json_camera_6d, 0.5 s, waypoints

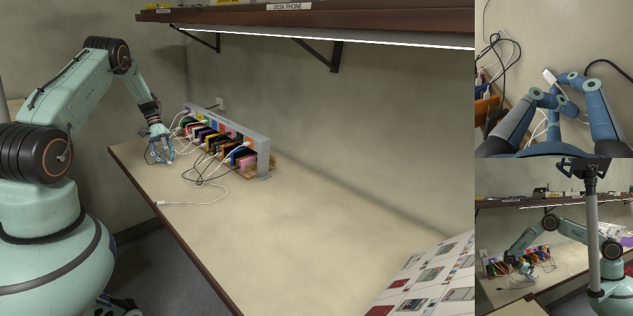R -289 4 1105, 35 93 -9, -45 25 85, 26, tips 0 29 103, 15 8 146, -15 9 147. Base. Camera 536, 1 -89 -46
{"arm": {"position": [-0.289, 0.004, 1.105], "rotation": [-0.820, 0.257, -0.512, -0.455, 0.252, 0.854], "gripper": 0.026, "thumb": [0.000, 0.029, 0.103], "index": [0.015, 0.008, 0.146], "middle": [-0.015, 0.009, 0.147]}, "base": [0.000, 0.000, 0.000]}

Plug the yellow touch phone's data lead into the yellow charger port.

{"arm": {"position": [-0.288, 0.009, 1.112], "rotation": [-0.839, 0.237, -0.489, -0.437, 0.240, 0.867], "gripper": 0.029, "thumb": [0.000, 0.030, 0.103], "index": [0.015, 0.008, 0.146], "middle": [-0.018, 0.012, 0.149]}, "base": [0.000, 0.000, 0.000]}
